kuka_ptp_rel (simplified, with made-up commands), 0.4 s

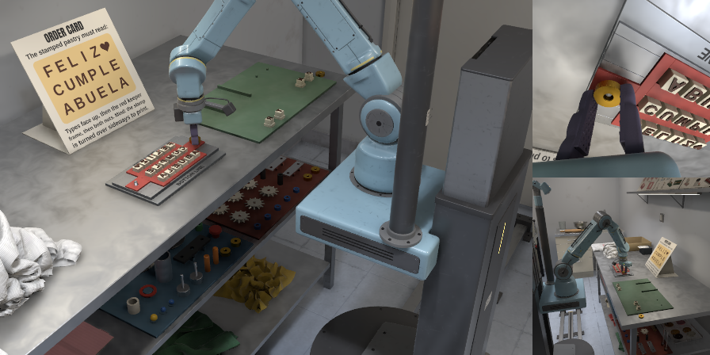R joints 1 37 29 112 -39 45 -7, 502 159 891, -2 0 -100, -64 77 1, 25. Torso joints 502. Base. Camera -457 1304 1739, 46 -70 -55, -84 -54 -1

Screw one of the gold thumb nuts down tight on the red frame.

PTP_REL {A1 -6.67, A2 -0.94, A3 -9.71, A4 -1.78, A5 10.90, A6 -1.89, A7 39.19}
GRIP(16.1)
